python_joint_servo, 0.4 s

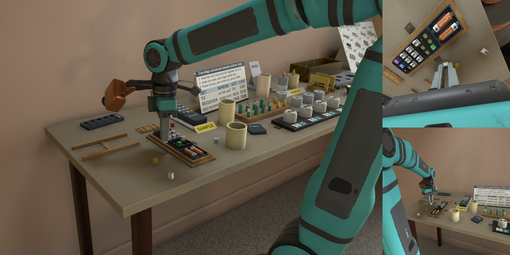R joints -36 -14 127 0 67 -49, 407 249 69, -1 0 -100, -99 10 1, 10. Camera -440 479 470, 86 -31 -39, -33 -94 3
arm.servo_j([-0.621, -0.237, 2.214, 0.004, 1.169, -0.847])
arm.gripper.move(0.010)

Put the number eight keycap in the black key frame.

arm.servo_j([-0.461, -0.208, 2.223, -0.002, 1.129, -1.430])
arm.gripper.move(0.008)
